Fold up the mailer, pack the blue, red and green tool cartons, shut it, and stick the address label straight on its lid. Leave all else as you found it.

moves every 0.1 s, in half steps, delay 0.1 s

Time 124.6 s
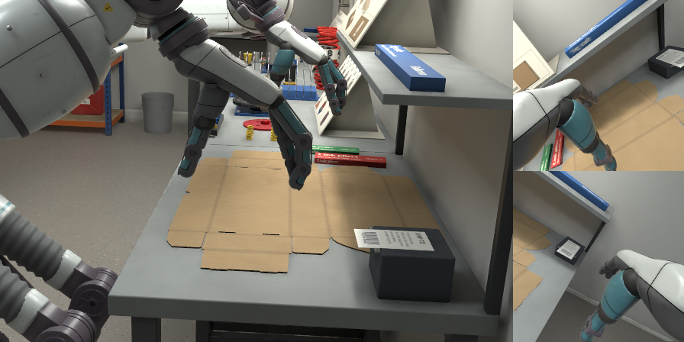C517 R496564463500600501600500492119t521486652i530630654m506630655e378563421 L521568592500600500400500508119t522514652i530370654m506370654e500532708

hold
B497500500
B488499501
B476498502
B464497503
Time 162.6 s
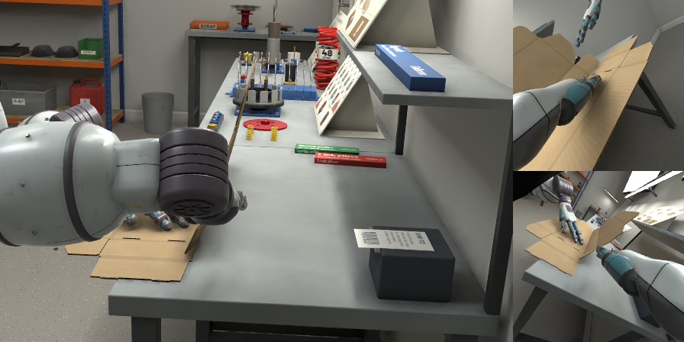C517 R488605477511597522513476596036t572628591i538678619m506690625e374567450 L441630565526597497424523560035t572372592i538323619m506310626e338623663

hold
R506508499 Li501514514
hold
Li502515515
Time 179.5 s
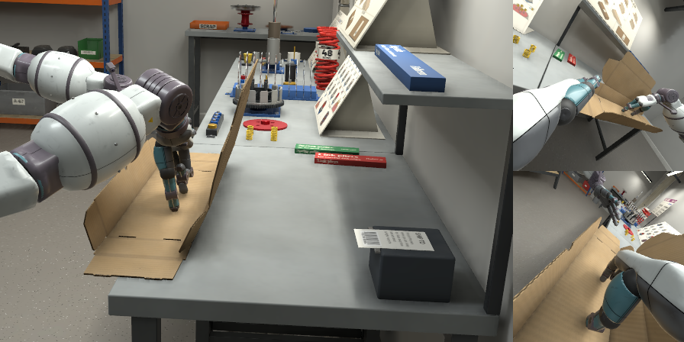C517 R460614585513599499507500600054t520506653i520608654m509554591e382588479 L425603675494531405400499506035t572372592i538323620m506311626e293566742

hold
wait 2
L506504499
hold
hold
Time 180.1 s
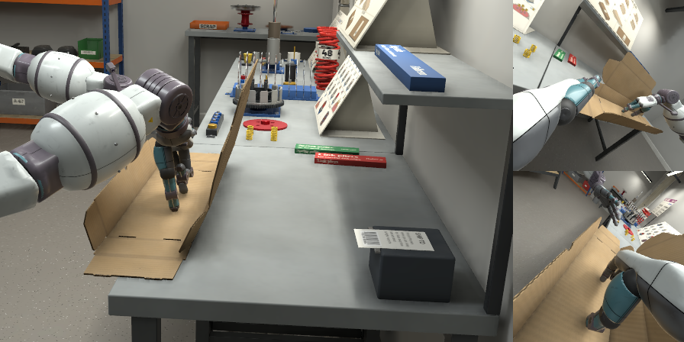C517 R460614585513599499507500600054t520506653i520608654m509554591e382588479 L425604675494531405400500506035t572372592i538323620m506311626e293566742

hold
Lt501500500i499500500
Lt515512506i495508508m499514513
Lt527543527i490520520m499570530
Lt513578548i487538528m500619501
Lt469603553i489538523m503609458
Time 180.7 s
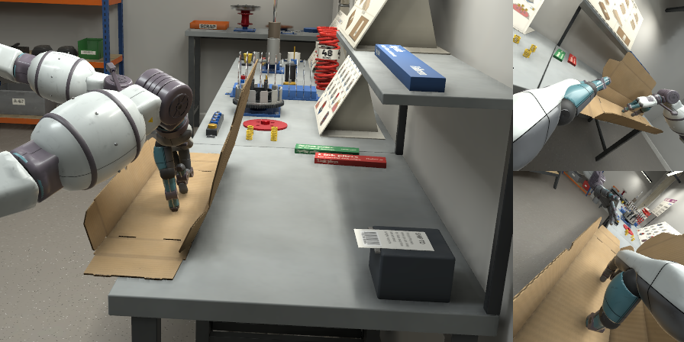C517 R460614585513599499507500600054t520506653i520608654m509554591e382588479 L425604675494532405400500506029t595398609i530336634m505360653e293566742

Lt430596535i494527513m504558440
Lt440562512
Lt466529499m500502488
Lt490514496m500500497
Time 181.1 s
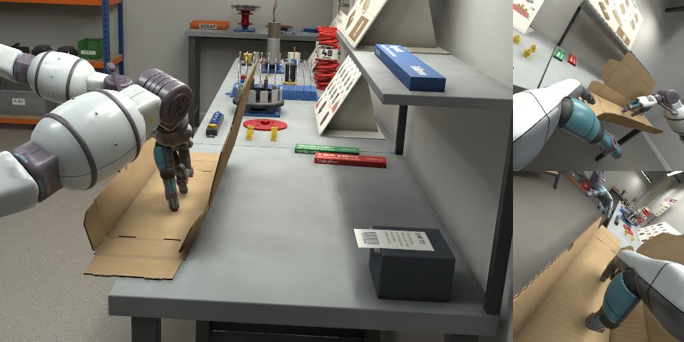C517 R460614585513599499507500600054t520506653i520608654m509554591e382588479 L425604675494532405400500506077t533505655i522370653m508445595e293566742

Lt491506498
hold
hold
hold
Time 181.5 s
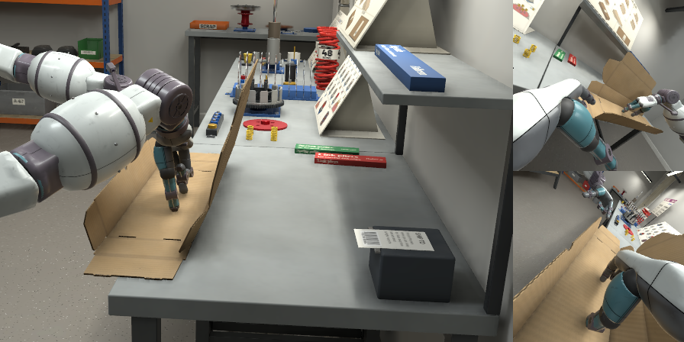C517 R460614585513599499507500600054t520506653i520608654m509554591e382588479 L425604675494532405400500506085t522513652i522371653m508445593e293566742

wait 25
L506504499t500496501i500509502
L504506498t500493501i500513502
L505506496t500490501i500514501
L505506496t500489501i500511500
L505504496t500491500i499510500
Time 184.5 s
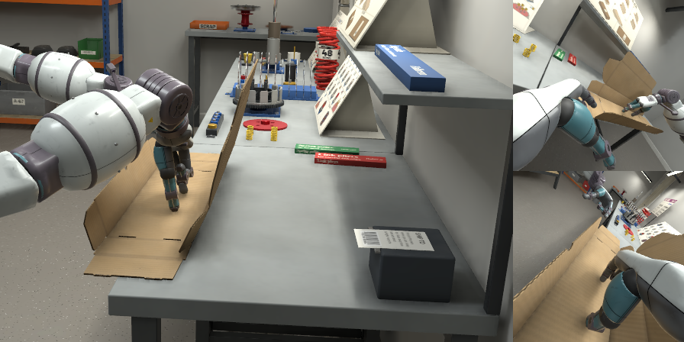C517 R460614585513599499507500600054t520506653i520608654m509554591e382588479 L426604674494531405400500506070t521506653i522386655m508445593e294567742

L503506495t500495499i500510500
L503506495t500497498i500511500
L505506496t500495499i500511500
L505506496t500492500i500510500
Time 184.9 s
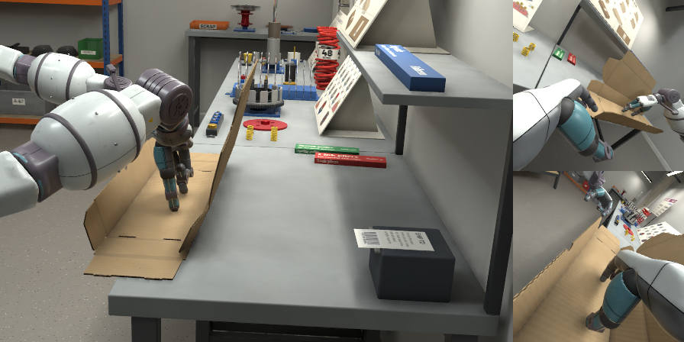C517 R460614585513599499507500600054t520506653i520608654m509554591e382588479 L426605673494531405400500506054t521496653i521399654m508445593e294567742

L505506496t500490500i501510500
L505506496t500489500i500505500
L505504496t500489500i500505500
L505506496t500489500i500504500
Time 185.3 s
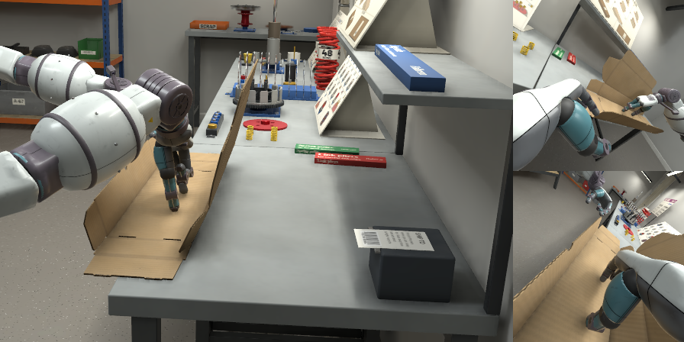C517 R460614585513599499507500600054t520506653i520608654m509554591e382588479 L426605673494531405400500506038t521486653i522409655m508445593e294568742

L505506496t500489500
L505506496497500501500t500498500i500504500m500500499
L503506495t501487498i502516497m500500497
L502506497500500500500t500499500i500500501m500501500
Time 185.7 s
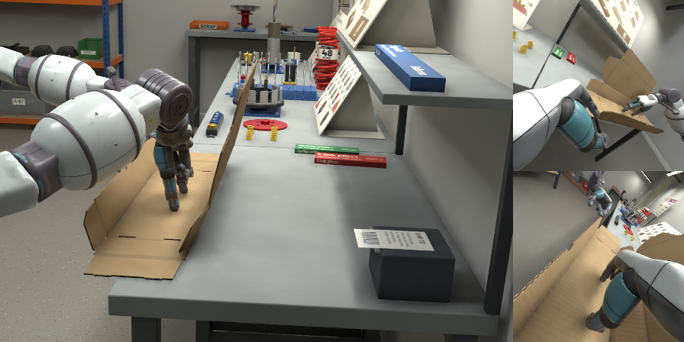C517 R460614585513599499507500600054t520506653i520608654m509554591e382588479 L426606672494531405400500506025t521475653i522413655m509445593e294569741

L505504496t500498501i499495501m500500501
L505506496i499492501
L505506496
L505506496
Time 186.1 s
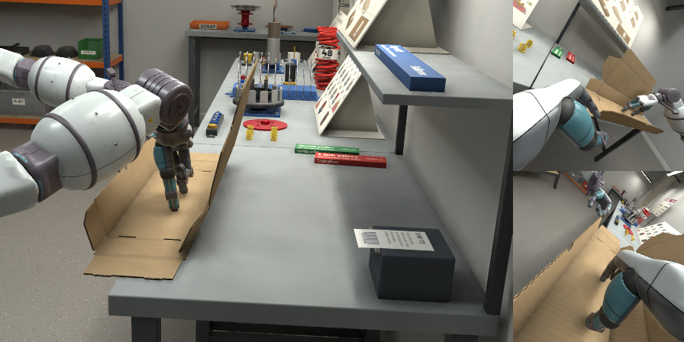C517 R460614585513599499507500600054t520506653i520608654m509554591e382588479 L426606671494531405400500506021t521471654i522414655m509446593e294569741

L504504493t500500499
L504506479
L506506464
L514508445e521504501
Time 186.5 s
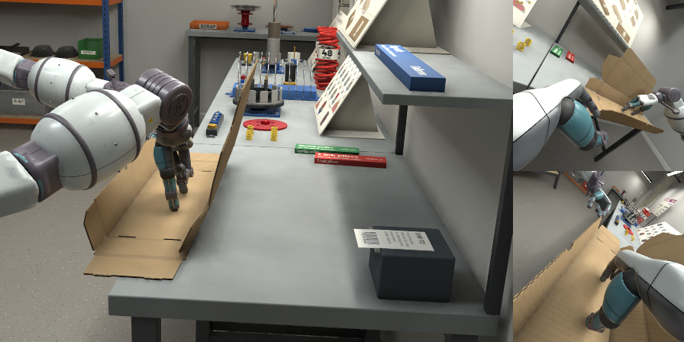C517 R460614585513599499507500600054t520506653i520608654m509554591e382588479 L426607669494531405400500506021t522471653i523414655m509445593e295570741

L525508438
L547506445
L562504454
L556502450
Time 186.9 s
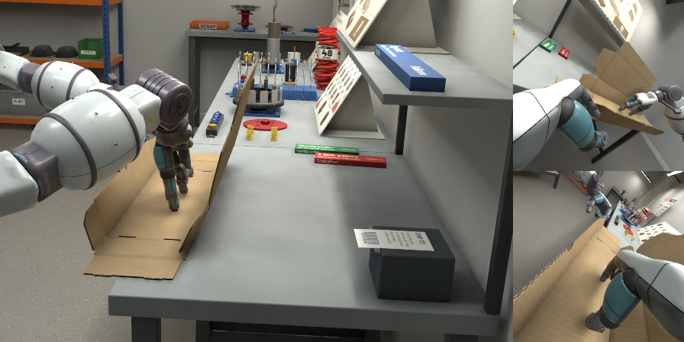C517 R460614585513599499507500600054t520506653i520608654m509554591e382588479 L433608656494531405400500507021t521471653i523414655m509445593e305573740

L538502441t500499500i500501500
L518502442t500501500i500499500e532504499
L510502452t500493499i500506499m500500499e523500501
L508504458t501482496i502517496m500501496e519502500
